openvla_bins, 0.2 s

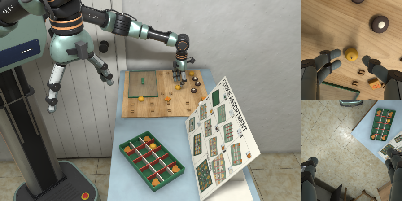R -158 -21 604, 0 78 63, 70 -45 56, 126, tips 0 -75 146, 12 74 147, -12 74 147. L 158 -104 1462, 0 78 62, 35 58 -73, 39, tips 0 29 145, 12 -28 146, -12 -27 146. Base. Camera 1741, 0 -78 -63

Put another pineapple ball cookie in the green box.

128 128 128 128 128 128 255 128 128 128 128 128 128 128 128 128 128 128 129 128 128 128 80 128 128 128 128 128 128 128 128 128 128 128 128
